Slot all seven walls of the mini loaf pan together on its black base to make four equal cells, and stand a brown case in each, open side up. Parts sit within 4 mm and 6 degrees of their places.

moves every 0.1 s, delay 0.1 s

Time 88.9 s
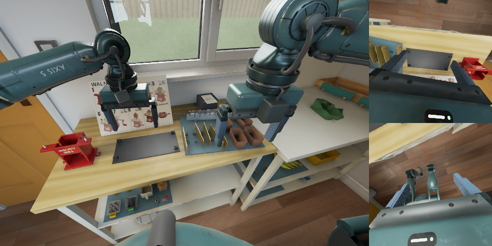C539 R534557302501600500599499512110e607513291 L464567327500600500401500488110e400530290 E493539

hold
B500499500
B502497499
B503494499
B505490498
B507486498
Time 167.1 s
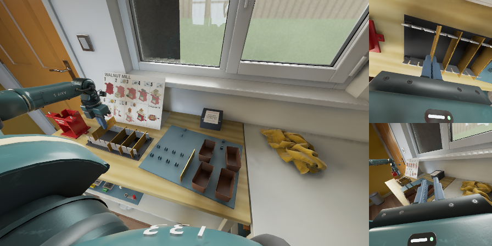C539 R600566283451501587587500549016e620542165 L402610376501600500595499469002e388540303 E531539

L500516500
L500514500
L500512500
L500512500
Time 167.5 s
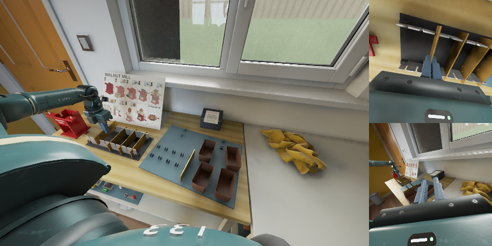C539 R600566283451501587587500549016e620542165 L402618376501600500595499469002e389541304 E531539

L500512499
L500511499
L500506499500500500500
hold
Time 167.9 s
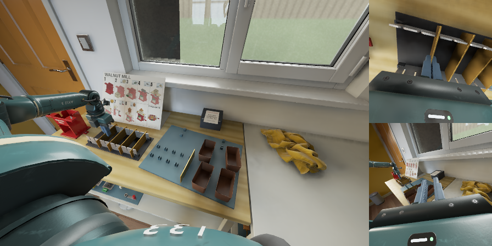C539 R600566283451501587587500549016e620542165 L402623376501600501595499469002e390542305 E531539

hold
L499500499500500500513
hold
L500500500
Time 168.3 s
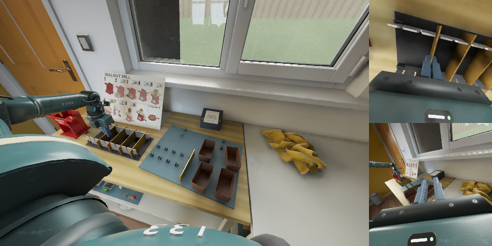C539 R600566283451501587587500549016e620542165 L402623376501600501595499469007e390542305 E531539

hold
hold
hold
L501489500
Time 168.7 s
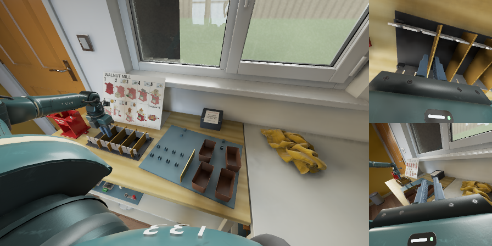C539 R600566284451501587587500549016e620542165 L402623376501600501595499469015e390542305 E531539

L502477500
L505465499
L512460495
L528472488500501500500
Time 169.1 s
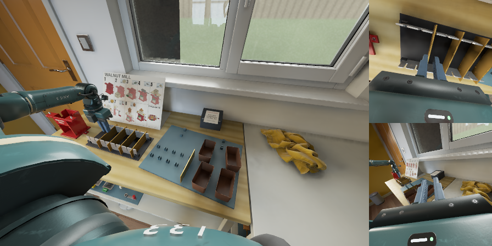C539 R600566284451501587587500549016e620542165 L403612376501600501595499469015e388540303 E531539

L543488481
L551498478499502500500
L552500477
L553501477499502499500
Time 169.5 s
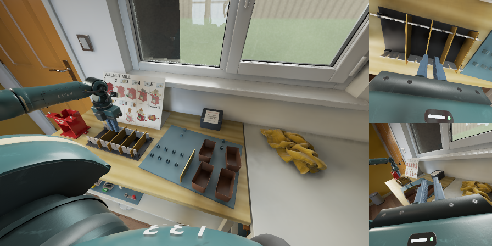C539 R600566284451501587587500549016e620542165 L421606368501600501594500467015e387538300 E531539

L552501477
L552501478499502500500
L552500478500502500500
L552500478500502499500
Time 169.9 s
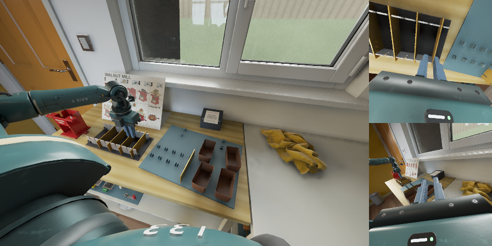C539 R600566284451501587587500549016e620542165 L444607358500600500593500464015e389540304 E531539

L552500478500502499500
L552501478499502500500e522512526
L552501478e526513527
L552500478500502500500
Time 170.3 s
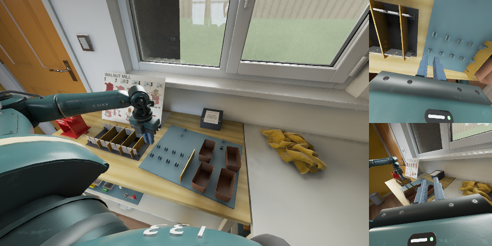C539 R600566284451501587587500549016e620542165 L466607348500600500593500462015e396546313 E531539

L551500477
L551500478500502500500
L551501478
L549502479500502500500
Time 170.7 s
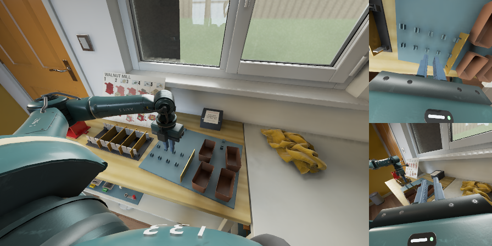C539 R600566284451501587587500549016e620542165 L488606338500600501591500460015e411552325 E531539

L544504481
L530511487
L514517494499501499500
L504512499
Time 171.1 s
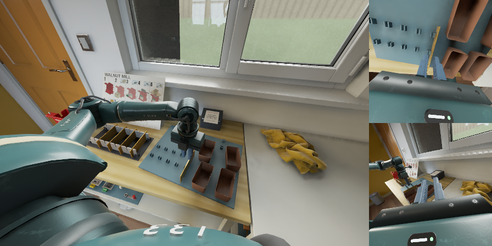C539 R600566284451501587587500549016e620542165 L504610331500600500591500458015e428558332 E531539

hold
L500500499
hold
L500501500
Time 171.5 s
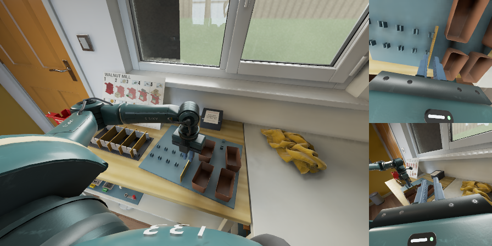C539 R600566284451501587587500549016e620542165 L505612331501600500591499458015e428560332 E531539

L500507500e500499500
L500513499
L500515500
L500516500
